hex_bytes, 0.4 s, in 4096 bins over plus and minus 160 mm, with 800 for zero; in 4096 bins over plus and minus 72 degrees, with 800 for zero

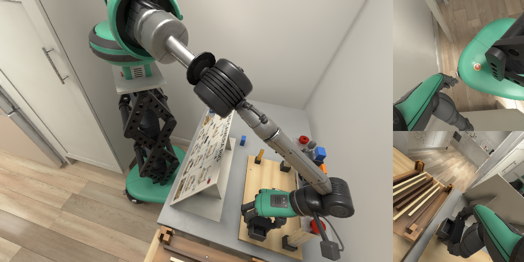R 201 554 175, 1 100 -2, -96 1 29, 56, tips 16 10 125, 24 82 125, 7 82 125, -10 42 56, -22 41 51. L -263 968 1019, -61 76 -20, -77 -64 -7, 96, tips 15 12 123, 21 -106 124, 4 -106 125, -13 -107 122, -28 -104 102. Base. Camera 1484, 2 72 70, 100 -3 0

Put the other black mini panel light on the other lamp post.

8027FE7DF8008008004787FE79B80280084B80080084A7FF8027F98517FA7E4842800800800800800800000800800800800800800800800800800800800800800800800800800
